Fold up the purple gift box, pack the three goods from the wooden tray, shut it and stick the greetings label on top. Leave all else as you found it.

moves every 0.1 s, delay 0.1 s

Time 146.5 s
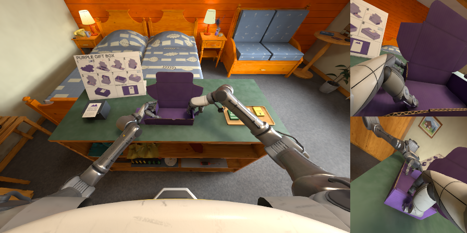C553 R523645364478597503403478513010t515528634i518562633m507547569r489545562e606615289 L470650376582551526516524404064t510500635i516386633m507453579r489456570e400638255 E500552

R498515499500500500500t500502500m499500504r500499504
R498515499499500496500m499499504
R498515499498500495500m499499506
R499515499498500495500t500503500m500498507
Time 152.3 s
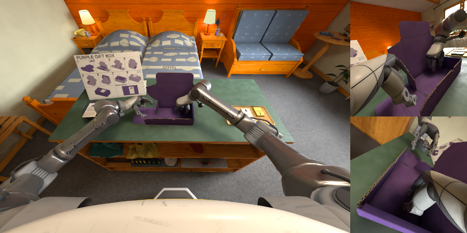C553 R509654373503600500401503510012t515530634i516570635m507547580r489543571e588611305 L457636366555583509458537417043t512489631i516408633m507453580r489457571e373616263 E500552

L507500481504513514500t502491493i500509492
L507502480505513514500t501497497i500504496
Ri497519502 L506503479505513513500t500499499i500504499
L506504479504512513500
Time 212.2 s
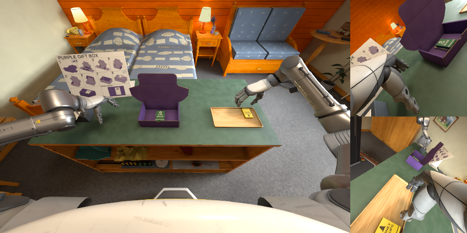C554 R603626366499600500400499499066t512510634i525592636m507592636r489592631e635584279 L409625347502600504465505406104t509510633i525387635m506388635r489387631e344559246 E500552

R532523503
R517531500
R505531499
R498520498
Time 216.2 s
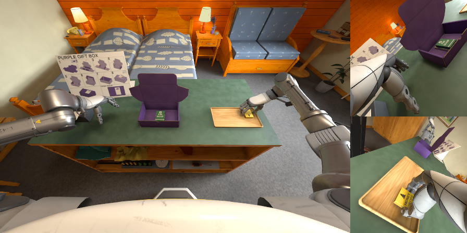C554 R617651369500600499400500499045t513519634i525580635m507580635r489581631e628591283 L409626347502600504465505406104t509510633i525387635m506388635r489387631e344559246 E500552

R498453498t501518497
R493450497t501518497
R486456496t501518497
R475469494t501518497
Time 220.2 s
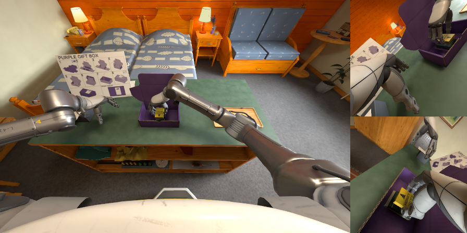C554 R474641360500600500400500501045t513519634i525580636m506580636r489581631e569607309 L409626347502600504465505406104t509510633i525387635m506388635r489387631e345559246 E500552

R501511498t500519497
R501506498t500519496
Rt500519496
Rt500518496
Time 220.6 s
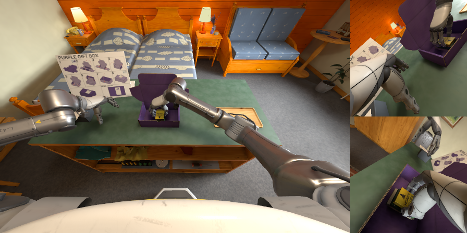C554 R474645359500600500400500501045t513519634i525580636m506580636r489581631e569609307 L409626347502600504465505406104t509510633i525387635m506388635r489387631e345559246 E500552

Rt500518497
Rt500518497
Rt500519497
R502501498t500519497
R503501497t500519497
Rt500519497
Rt500518496
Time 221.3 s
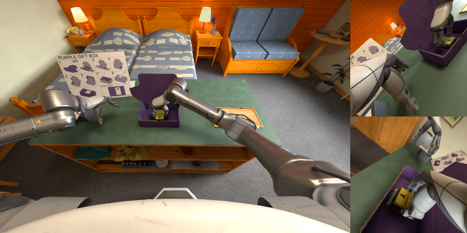C554 R474645359500600500400500501045t513519634i525580635m506580636r489580631e569609307 L409626347502600504465505406104t509510633i525387635m506388635r489387631e345559246 E500552

Rt500518496
Rt500515498i499492499m500495499
Rt500506500i500497500m500498500r500499500
Rt500500501i500501500m500501500r500501500
Rt500499500
Ri500501500m500501500r500501500
Ri500501500m500501500r500501500
Rt500498500i500503500m500503500r500503500
Rt499494500i500507500m500507500r500507500
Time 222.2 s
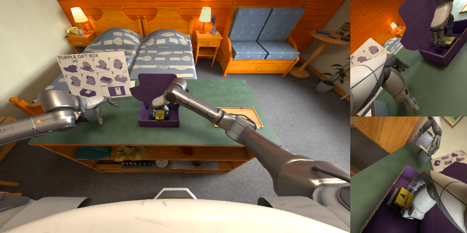C554 R474645359500600500400500501049t513517634i525582636m507582636r489582631e569609307 L409626347502600504465505406104t509510633i525387635m506388635r489387631e345559246 E500552

Rr500507500
Rt500498500
R500499499
R500486499
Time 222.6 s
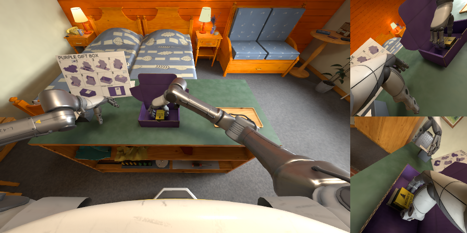C554 R474645359500600500400500501060t512512634i525589636m507589636r489589631e569609307 L409626347502600504465505406104t509510633i525387635m506388635r489387631e345559246 E500552

R501470498
R503459496500501500500
R506457494500504500500m500500499
R513468490500509500500
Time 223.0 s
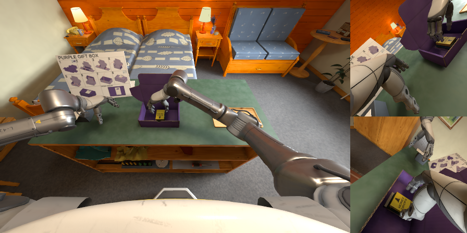C554 R475632359500600500400500502060t512512634i525589636m507589636r489590631e570605310 L409626347502600504465505406104t509510633i525387635m506388635r489387631e345559246 E500552

R521482486500515500500
R527493481499518500500
R529498480499520500500
R528499480499520499500
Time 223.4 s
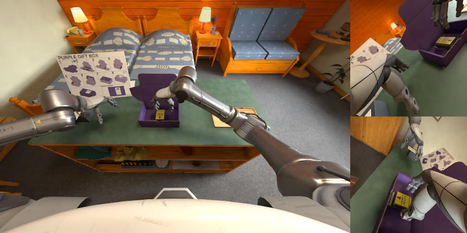C554 R484625353499600500403499524060t512512634i525589636m507589635r489590631e578607307 L409626347502600504465505406104t509510633i525387635m506388635r489387631e345559246 E500552

R528499480500520499500
R529499481500519499500
R532500482500518499500e514512482
R539501487500517499500
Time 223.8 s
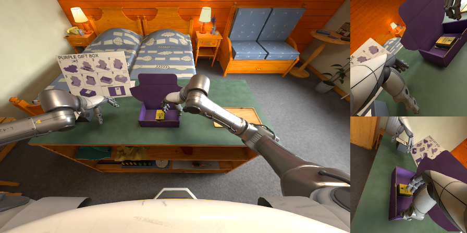C554 R495624346499600501414499551060t512512634i525589636m507589635r489590631e587614298 L409626347502600504465505406104t509510633i525387635m506388635r489387631e345559246 E500552

R545502492500515500500
R552503497500513500500
R557503499500511499500
R559503501500510499500
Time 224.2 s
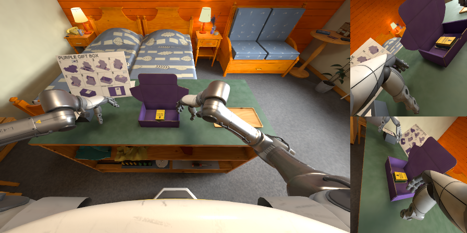C554 R515624344498600501426498568060t512512634i525589636m507589635r489590631e599618287 L409626347502600504465505406104t509510633i525387635m506388635r489387631e345559246 E500552

R558503501501510500500
R558503501501511500500
R558503501500511500500
R558503501500511500500e523493478
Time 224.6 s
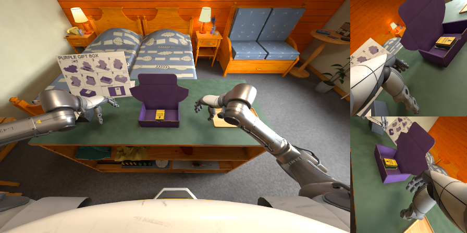C554 R539624345498600502437497578060t512512634i525589636m507589635r489590631e615616274 L409626347502600504465505406104t509510633i525387635m506388635r489387631e345559246 E500552

R558503501501511500500
R558503501501511500500
R558503501501511500500
R558503502501511500500
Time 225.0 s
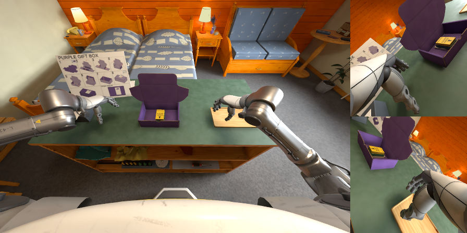C554 R563625347497600503450496587060t512512634i525589636m507589635r489590631e627612259 L409626347502600504465505406104t509510633i525387635m506388635r489387631e345559246 E500552

R556503501501511500500
R549502501501509499500
R539502500500507499500e502497501
R523501499500504500500
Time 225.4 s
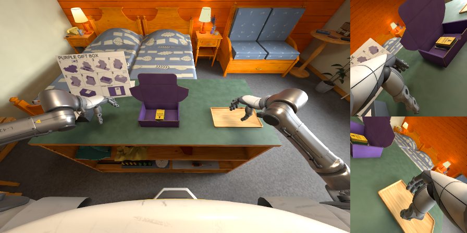C554 R584626348498600505463495593060t512512634i525589636m507589635r489590631e635608246 L409626347502600504465505406104t509510633i525387635m506388635r489387631e344559247 E500552

R508501499500502500500
hold
hold
hold
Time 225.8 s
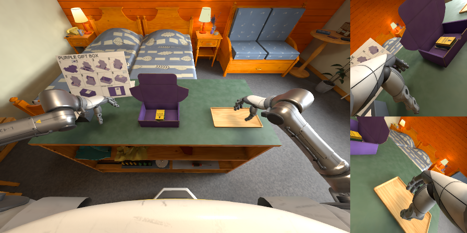C554 R588626348498600504465495594060t512512634i525589636m507589635r489590631e635607243 L409626347502600504465505406104t509510633i525387635m506388635r489387631e344559246 E500552

hold
R500501498
R499501498
hold
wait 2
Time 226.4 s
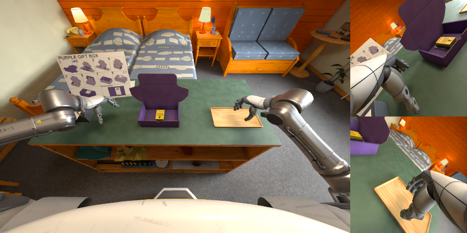C554 R588626348498600505465495594060t512512634i525589636m507589635r489590631e635607244 L409626347502600504465505406104t509510633i525387635m506388635r489387631e344559247 E500552

Le505521515
Le507536512
Le510550510
Le513558509
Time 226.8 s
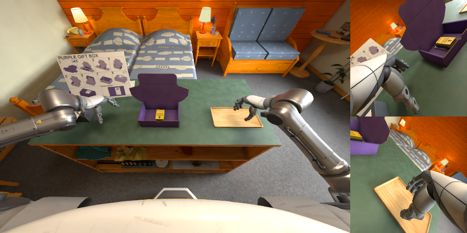C554 R588626348498600505465495594060t512512634i525589636m507589635r489590631e635608244 L409626347502600504465505406104t509510633i525387635m506388635r489387631e345563246 E500552

Le517562510
L499501498e522563513
Le526563515
Le531562518
